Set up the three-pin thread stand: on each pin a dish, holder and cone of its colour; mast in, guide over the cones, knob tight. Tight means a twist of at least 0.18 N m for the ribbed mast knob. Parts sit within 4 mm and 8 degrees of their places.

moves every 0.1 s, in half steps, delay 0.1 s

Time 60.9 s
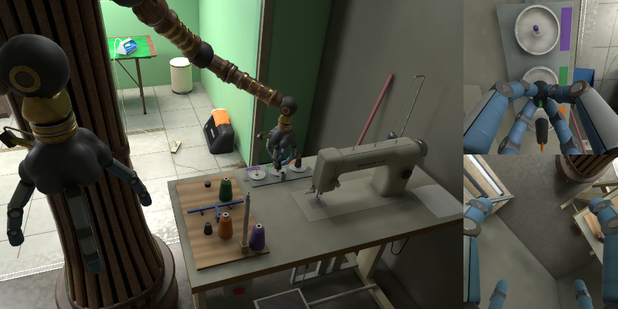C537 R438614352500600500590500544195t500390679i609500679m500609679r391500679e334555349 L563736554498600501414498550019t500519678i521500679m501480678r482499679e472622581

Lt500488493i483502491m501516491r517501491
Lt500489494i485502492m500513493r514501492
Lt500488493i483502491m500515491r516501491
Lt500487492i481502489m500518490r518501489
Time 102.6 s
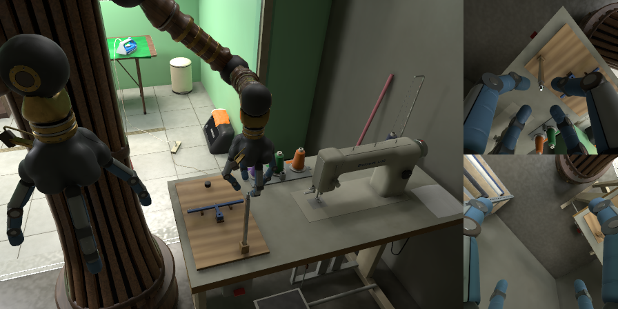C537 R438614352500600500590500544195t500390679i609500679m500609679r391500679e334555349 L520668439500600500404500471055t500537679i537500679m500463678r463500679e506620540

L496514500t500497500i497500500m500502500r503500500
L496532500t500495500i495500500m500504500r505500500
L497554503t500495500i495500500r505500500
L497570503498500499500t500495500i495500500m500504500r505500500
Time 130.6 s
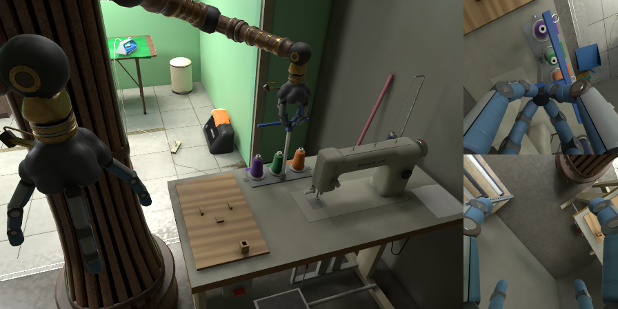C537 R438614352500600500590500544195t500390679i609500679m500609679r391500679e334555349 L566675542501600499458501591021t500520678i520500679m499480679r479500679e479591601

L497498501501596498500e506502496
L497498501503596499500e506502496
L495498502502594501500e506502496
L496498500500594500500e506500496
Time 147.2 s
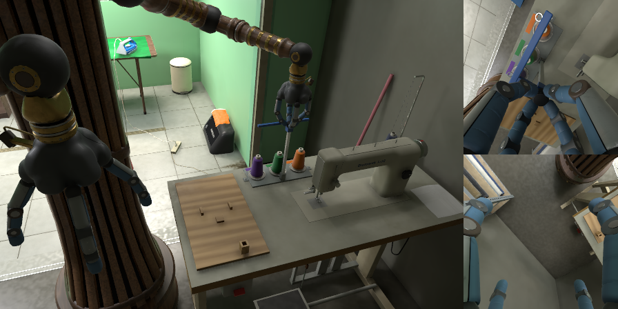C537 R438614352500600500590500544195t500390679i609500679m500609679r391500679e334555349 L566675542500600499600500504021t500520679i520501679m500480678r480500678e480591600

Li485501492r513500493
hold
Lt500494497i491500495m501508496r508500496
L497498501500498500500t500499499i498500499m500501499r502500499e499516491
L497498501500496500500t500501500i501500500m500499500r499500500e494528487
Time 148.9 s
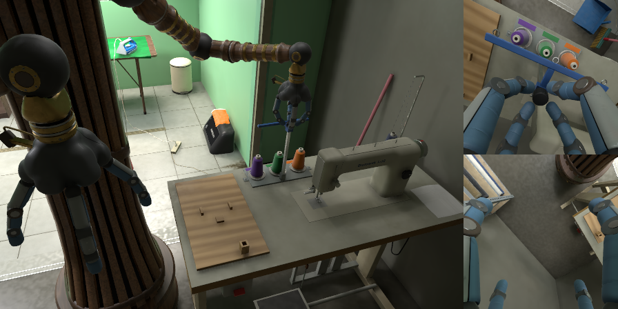C537 R438614352500600500590500544195t500390679i609500679m500609679r391500679e334555349 L566675542501600499489501599035t500527679i528501679m500473679r473500678e471618586

L496500499500398500500
L497498501500394500500e496546449
L497498501500394500500
L496500500500394500500
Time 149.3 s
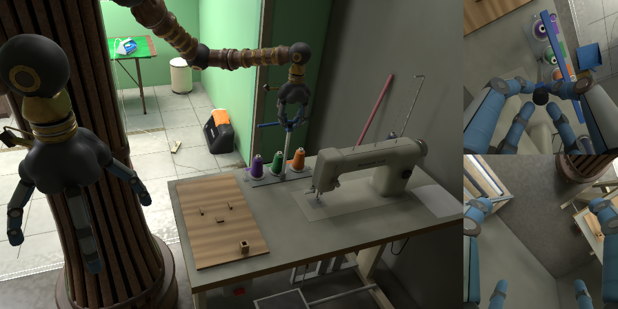C537 R438614352500600500590500544195t500390679i609500679m500609679r391500679e334555349 L566675542501600499422501563035t500527679i528501679m500473679r472500678e469627576

L497498501502394501500e502538447
L497498501500394500500
L496498499500394500500
L496498500500394500500
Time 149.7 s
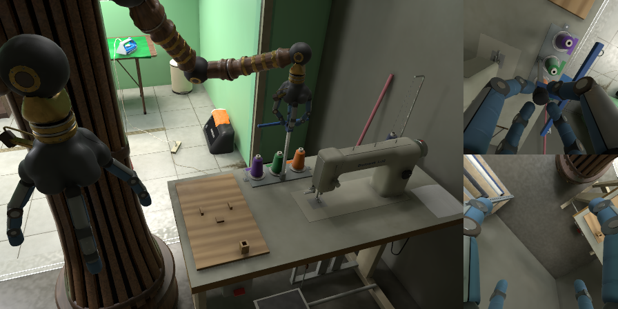C537 R438614352500600500590500544195t500390679i609500679m500609679r391500679e334555349 L566675542501600499401501487035t500527679i528501679m500473679r472500678e469635566

L497498501500396500500e505524450
L497498501500396500500
L497500501500400500500
L497498501502404501500e504504484
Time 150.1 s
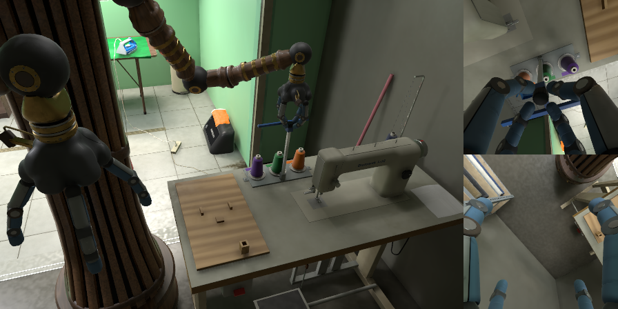C537 R438614352500600500590500544195t500390679i609500679m500609679r391500679e334555349 L566675542500600499440500420035t500527679i528501679m500473679r472500678e469640556

L496498500502408501500e504498500
L497498503500408500500e503498503
L497498501498408499500e504498501
L497496501500408500500e504498501
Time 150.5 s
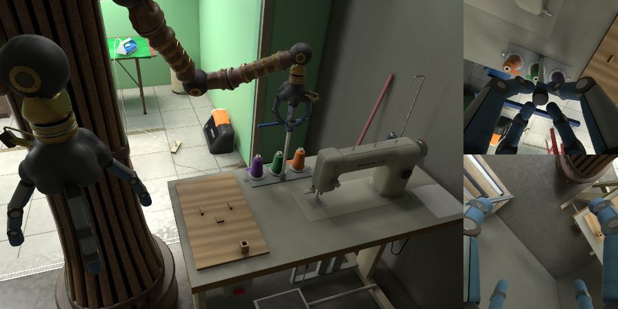C537 R438614352500600500590500544195t500390679i609500679m500609679r391500679e334555349 L566675542500600500507500400035t500527679i528501679m500473679r472500678e469640556

L497498501500408500500e503498499
L497498501500428500500e503498499
L496498500501466498500
hold
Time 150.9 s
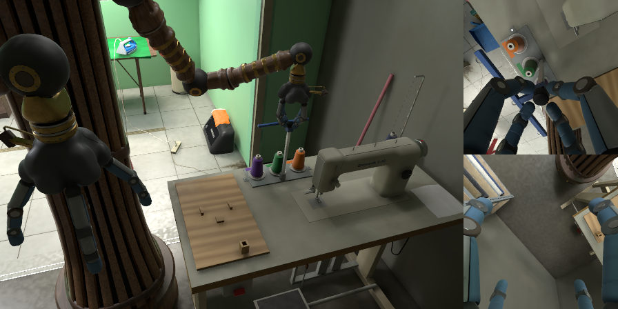C537 R438614352500600500590500544195t500390679i609500679m500609679r391500679e334555349 L566675542500600500560500420035t500527679i528501679m500473679r472500678e469640556

L497498501500500500500
hold
hold
Lt500494499i494499499m500505500r504500500e503496508
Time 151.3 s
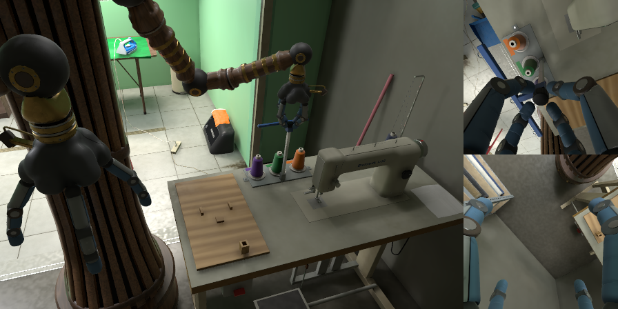C537 R438614352500600500590500544195t500390679i609500679m500609679r391500679e334555349 L566675542500600500561500421035t500527679i528501679m500473679r472500678e469640556

L496498500500504500500
L496498500500508500500t500495500i494500500
L496498500500512500500t500496500i495500500m500505500r504500500
L497498501500526500500t500496500i495500500m500505500r504500500
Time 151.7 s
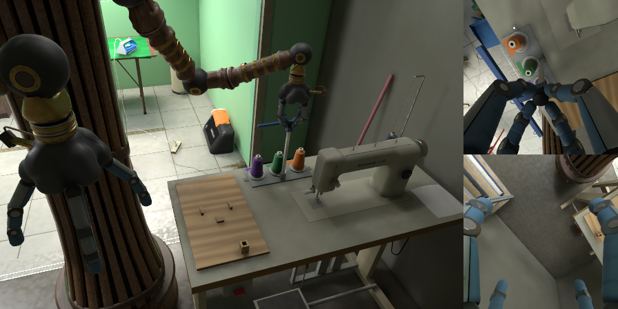C537 R438614352500600500590500544195t500390679i609500679m500609679r391500679e334555349 L566675542500600500558500418025t500522679i522500679m500477679r476500678e469639558

L497498501498542499500t500501500i499500500m500500499r504500501
L497500501500568500500t500497498i495501497m500506497r504500498
L497500501500592500500t500491495i487501493m501513493r511500493
L497498501500602500500t500486492i480501488m501520489r518500488
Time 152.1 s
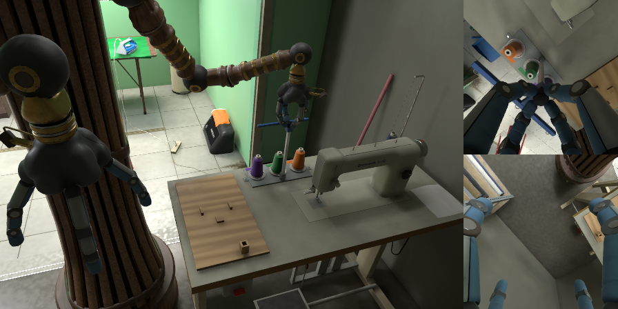C537 R438614352500600500590500544195t500390679i609500679m500609679r391500679e334555349 L566675541500600501520501402023t500521679i520500679m500478679r478500679e469636564

L497498503498604499500t500485492i479500488m501520489r519499489
L497498503498604499500
L495496502500602500500i480501489
L496496500500602500500t500487493
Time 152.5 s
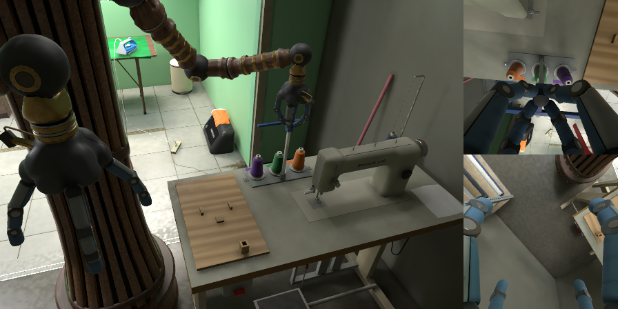C537 R438614352500600500590500544195t500390679i609500679m500609679r391500679e334555349 L566675542501600501445501417021t500520678i519499678m500479678r479500678e470628575

L497496501500602500500
L497496501500604500500
L497496503499604502500
L497496501499602502500
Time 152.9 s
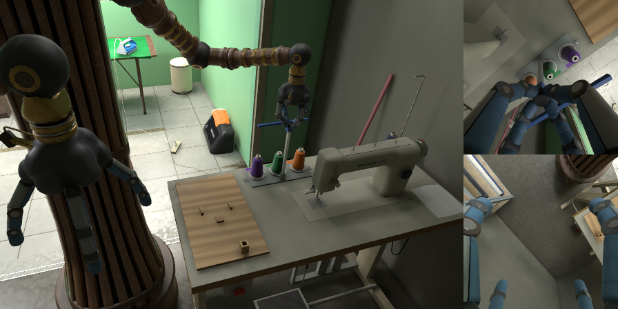C537 R438614352500600500590500544195t500390679i609500679m500609679r391500679e334555349 L566675542501600501402501480021t500520678i519500678m500479678r479500678e472618586

L497496501500602500500e516456530
L497496501500604500500
L497496501500604500500
L497496501500602500500
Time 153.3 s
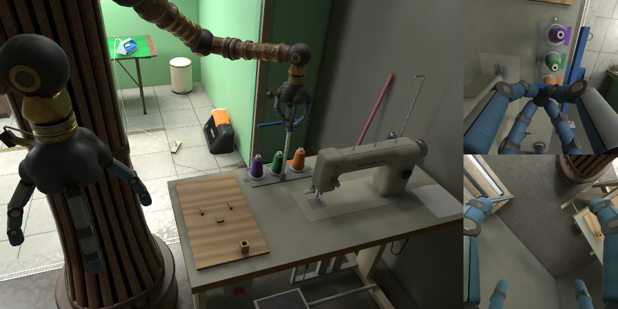C537 R438614352500600500590500544195t500390679i609500679m500609679r391500679e334555349 L566675542501600501416500555021t500520678i519500678m500479678r479500678e474608593

L497496503500602500500
L497496503500604500500
L497496501500604500500
L497496501500602500500
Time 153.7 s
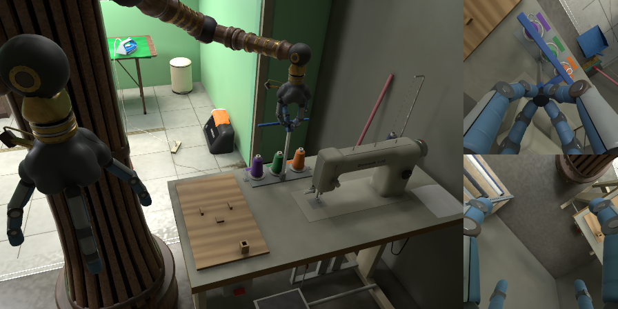C537 R438614352500600500590500544195t500390679i609500679m500609679r391500679e334555349 L566675542501600500480500598021t500520678i519500678m500479678r479500678e478597599

L497496501500598500500e518464509
L497496501500596500500e512482503
L496498500500594500500e507494498
L497496501501594498500e505498498
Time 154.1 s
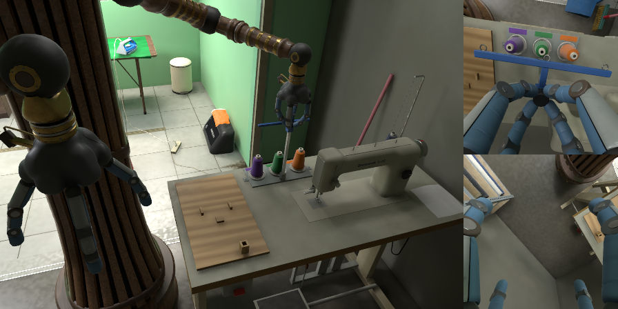C537 R438614352500600500590500544195t500390679i609500679m500609679r391500679e334555349 L566675542500600499551500586021t500520678i519500678m500479678r479500678e480592600

L497496503501594498500e505500498
L497496503500594500500i480502489m502519490e506502496
L497496501500594500500e506502496
L497498501501580498500e506502496
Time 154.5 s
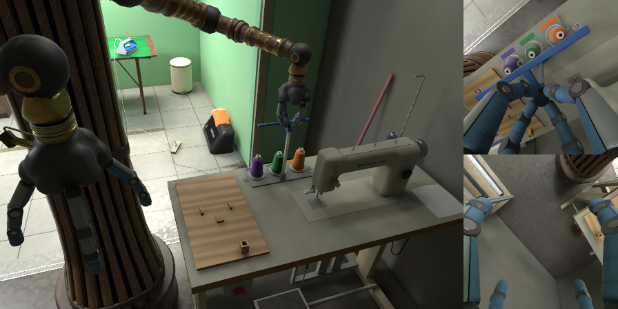C537 R438614352500600500590500544195t500390679i609500679m500609679r391500679e334555349 L566675542500600499597500523021t500520678i519500679m500479678r479500678e480592600

L496496500501542498500
hold
hold
L497496501500500500500
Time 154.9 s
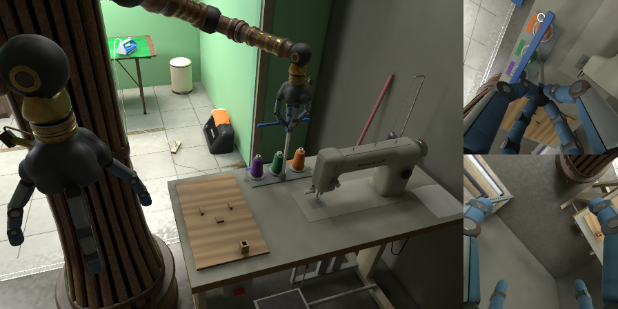C537 R438614352500600500590500544195t500390679i609500679m500609679r391500679e334555349 L566675542500600500600500504021t500520678i519500679m500479678r479500678e480592600

hold
Lt500491495i488500493m501512494r511500494
Lt500499499i498500499m500502499r502500499e498514493
L497496503500496500500t500501500i501500500m500499500r499500500e494526489
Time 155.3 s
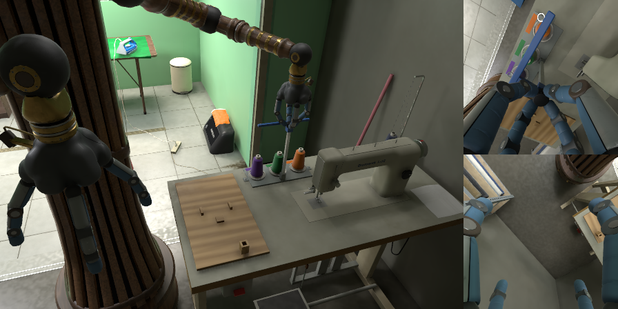C537 R438614352500600500590500544195t500390679i609500679m500609679r391500679e334555349 L566675542500600500600500504022t500521679i520500679m500479679r478500678e480593600

L495498502500490500500t500501500i501500500m500499500r499500500e494528487
L497498501501472498500t500501500i501500500m500498500r498500500e493532484
L497498501500438500500t500502499i502500499m500498499r498500499
L496498499500410500500t500505500i506500500m500495500r495500500
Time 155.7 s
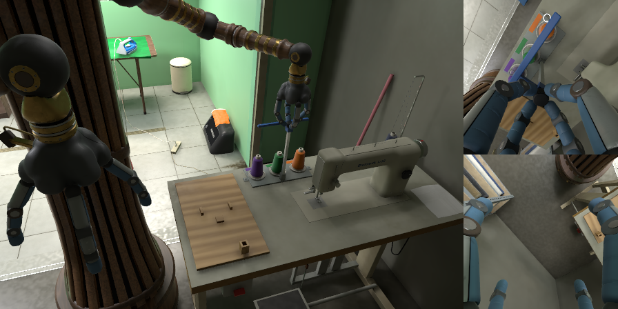C537 R438614352500600500590500544195t500390679i609500679m500609679r391500679e334555349 L566675542500600499596500529027t500523679i522500679m500477679r476500678e477600597

L496498499500400500500i505500500m500496500
L497498501500398500500r498500501e488552470
L497498501500396500500
L496498500500396500500
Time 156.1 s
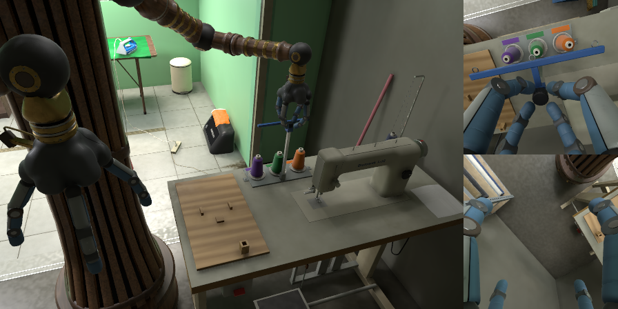C537 R438614352500600500590500544195t500390679i609500679m500609679r391500679e334555349 L566675542501600499548501588035t500527679i527500679m500473679r472500679e473610592

L497496501500406500500
L497498501500414500500e501526477
L497498501500412500500
L497498501500404500500
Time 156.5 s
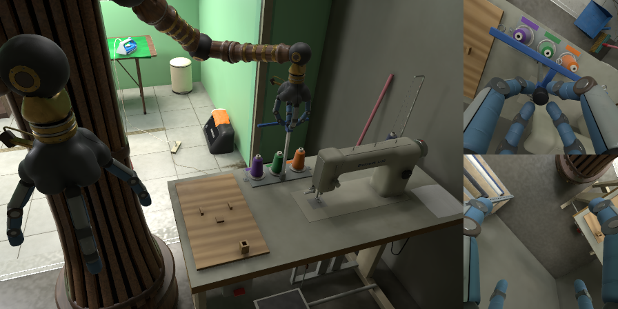C537 R438614352500600500590500544195t500390679i609500679m500609679r391500679e334555349 L566675542501600499480501598035t500527679i527500679m500473679r473500679e471618586

L496498499500398500500
L496498499500394500500e496546449
L496498500500394500500
L497500501500394500500
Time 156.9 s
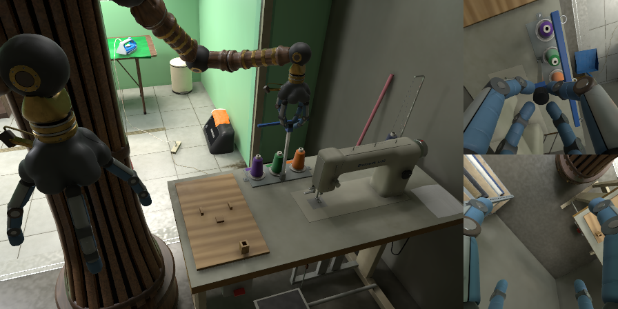C537 R438614352500600500590500544195t500390679i609500679m500609679r391500679e334555349 L566675542501600500411501546035t500527679i527500679m500473679r473500679e469627577

L497498501500394500500e502538447
L497498501500394500500
L497500501500394500500
L497498501500394500500e504526448
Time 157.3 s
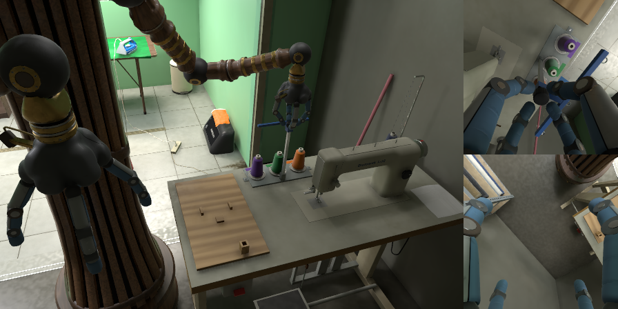C537 R438614352500600500590500544195t500390679i609500679m500609679r391500679e334555349 L566675542501600500406501467035t500527679i527500679m500473679r473500679e469635566

L496498500500394500500
L496498500502394501500
L497498501502398501500
L497498501500404500500e506508481
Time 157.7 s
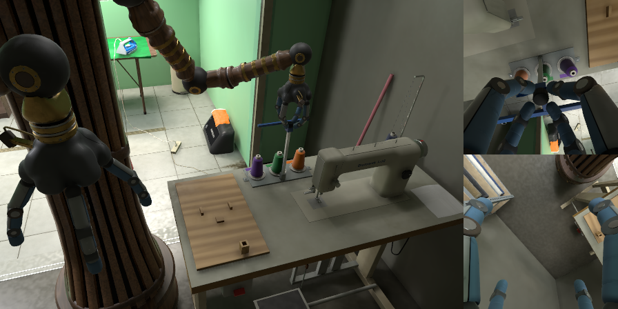C537 R438614352500600500590500544195t500390679i609500679m500609679r391500679e334555349 L566675542500600500449500414035t500527679i527500679m500473679r473500679e469640556

L497498501500408500500e503502497
L497498503500408500500e504498501
L497498501500408500500e502498501
L496498500501408498500e502498501
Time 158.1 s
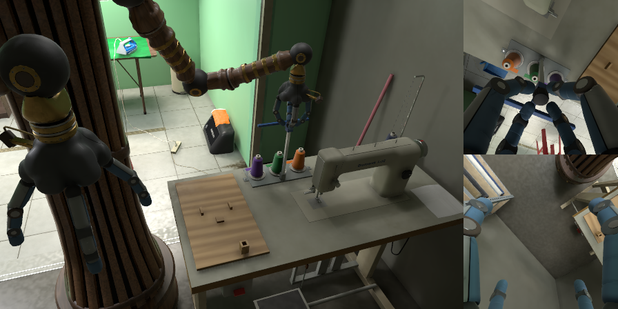C537 R438614352500600500590500544195t500390679i609500679m500609679r391500679e334555349 L566675542500600500516500401035t500527679i527500679m500473679r473500679e469640556

L496498500501408498500e502500501
L497498501498432499500
L497498501498470499500
L497498501500494500500
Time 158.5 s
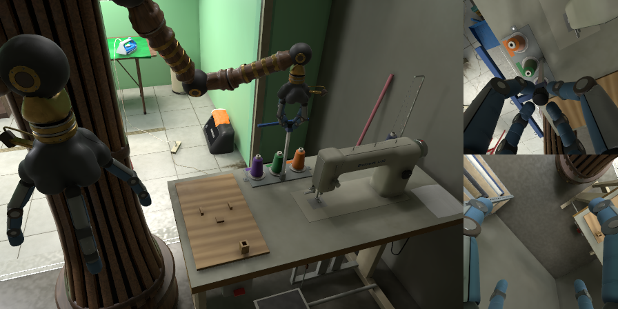C537 R438614352500600500590500544195t500390679i609500679m500609679r391500679e334555349 L566675542500600499561499421035t500527679i527500679m500473679r473500679e469641555

hold
Lt500499500i499500500
Lt500495500i495500500m500504500r505500500e503494508
Lt500495500
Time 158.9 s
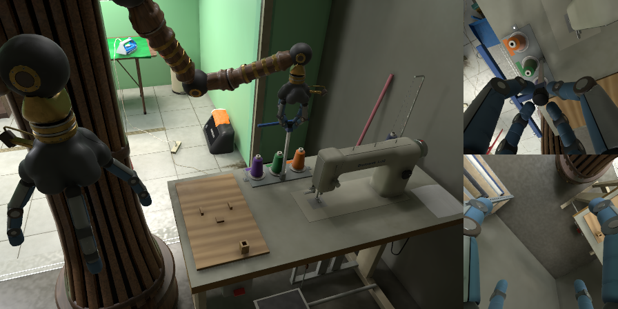C537 R438614352500600500590500544195t500390679i609500679m500609679r391500679e334555349 L566675542500600500560500420030t500524679i525500679m500474679r475500679e469640556

L497496501500504500500t500495500i494500500m500505500r505500500e503492514
L496498500500510500500t500495500i494500500m500505500r505500500
L496498500500520500500t500495500i494500500m500505500r505500500
L497500501500534500500t500497498i495500497m500504498r504500498
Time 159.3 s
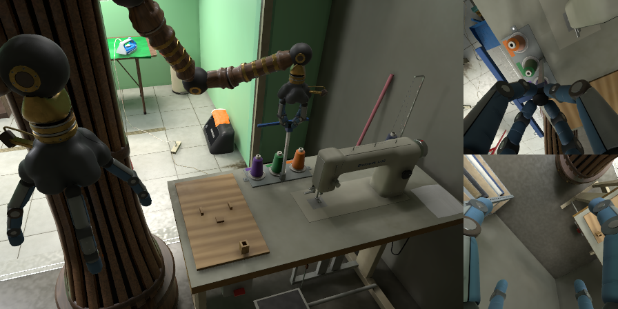C537 R438614352500600500590500544195t500390679i609500679m500609679r391500679e334555349 L566675542500600500554500416024t500521680i521500680m500477680r478500680e469639558

L497500501500558500500t500493495i487500492m500512493r512500493
L497500503500584500500t500488492i481500488m500519489r520500488
L497498503498600499500t500486493i479500488m501520489r521499488
L497498503498604499500t500487493i480501489m501519489
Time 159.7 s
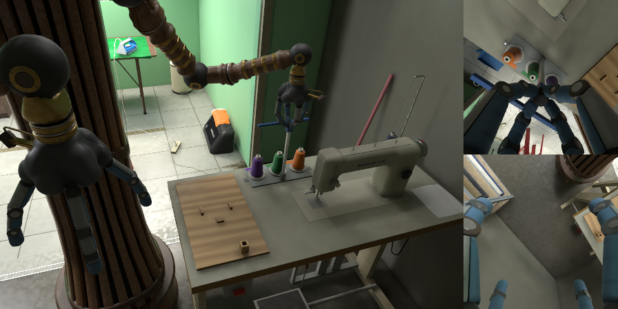C537 R438614352500600500590500544195t500390679i609500679m500609679r391500679e334555349 L566675542500600500498500400021t500520678i519500679m500479678r479501679e469635566

L497498501500602500500e507468542
L496498500500602500500
L497496501500604500500
L497496503500604500500
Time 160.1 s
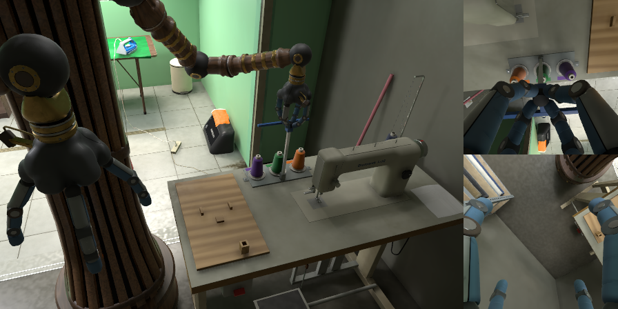C537 R438614352500600500590500544195t500390679i609500679m500609679r391500679e334555349 L566675542501600501422501438021t500519678i519500679m500479678r479500679e470627577

L497498501500602500500
L497496501497602501500
L497496503499602502500
L497498503500602500500e515458534
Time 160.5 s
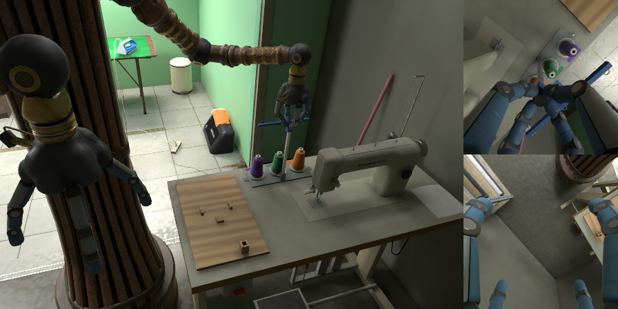C537 R438614352500600500590500544195t500390679i609500679m500609679r391500679e334555349 L566675542500600501400500501021t500519678i519500679m500479678r479500679e472617587

L497498501500604500500
L497496501500604500500
L497498501500602500500
L497498501500602500500
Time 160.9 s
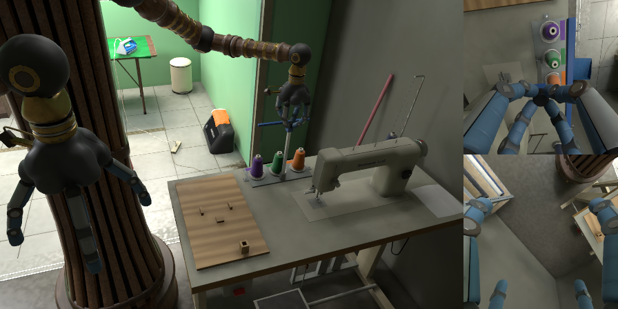C537 R438614352500600500590500544195t500390679i609500679m500609679r391500679e334555349 L566675542501600500430500571021t500520678i519500679m500479678r479500679e475606594

L497496501500602500500i481500489r521498488
L497498501500604500500
L496498500500602500500
L496496500500600500500
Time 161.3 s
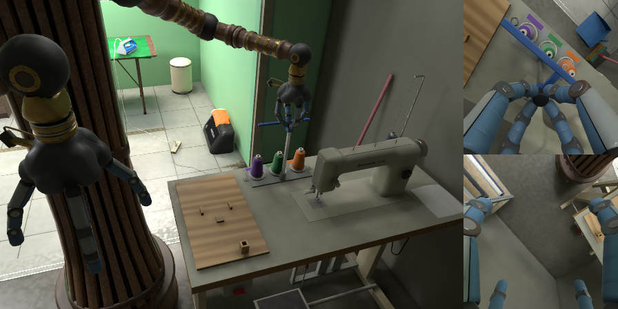C537 R438614352500600500590500544195t500390679i609500679m500609679r391500679e334555349 L566676542501600500510500600021t500519678i519500679m500479678r479500678e478596599

L497498501500598500500e515472506
L497498503500594500500e509490499
L497496503500594500500e505498498
L497498501500594500500e506500496
